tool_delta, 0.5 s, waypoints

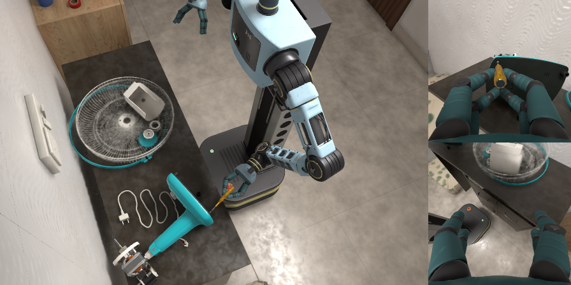R -52 1239 1241, -29 77 -57, -89 1 46, 112, tips 19 -66 131, 19 66 131, -19 66 131, -19 -66 131. L 102 1323 493, -69 14 -70, -71 -25 65, 7, tips 19 10 131, 19 -12 131, -19 -5 130, -19 5 130. Camera 2234, 4 88 47, 100 -4 0

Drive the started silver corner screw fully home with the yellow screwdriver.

R500500500i500500500m500500500r500500500 L500493502500500580493t500477487i503535477m500530478r500469478
